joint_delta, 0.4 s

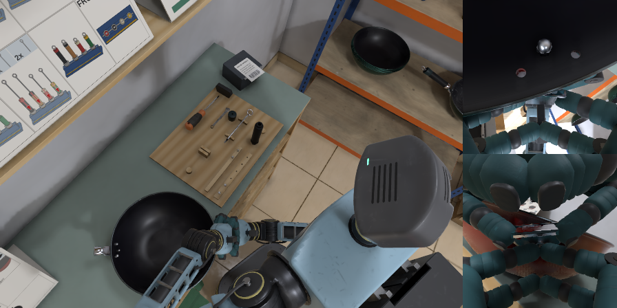R joints -16 -7 -36 70 137 -51 -85, 296 176 52, 43 85 31, 79 -52 31, 0, tips 19 -7 109, 19 8 109, -19 6 110, -19 -6 112. L joints 44 80 -85 142 -108 42 18, 248 121 74, -2 -57 -82, 79 -52 34, 23, tips 19 20 109, 19 -20 109, -19 -6 109, -19 6 110. Torso joints 777. Base. Camera 105 348 1090, 32 -34 -88, -60 -80 9

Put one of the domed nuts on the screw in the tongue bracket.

Rt500504498i500494495m500498499r500502499 L500500500500500500499477t500487491i500519486m500516484r500484484 B500500500
